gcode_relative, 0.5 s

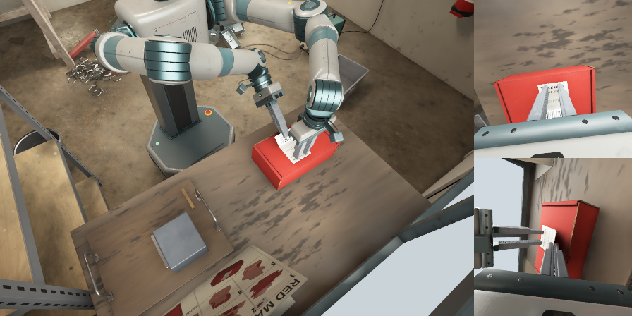R 648 60 106, 81 -11 -57, -57 6 -82, 0. L 736 47 104, 0 0 -100, -12 -99 0, 24. Base. Camera 940 -400 811, -39 33 -86, 64 77 0

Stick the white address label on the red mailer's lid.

T2 G91 G1 X-0.4 Y0.0 Z-6.5
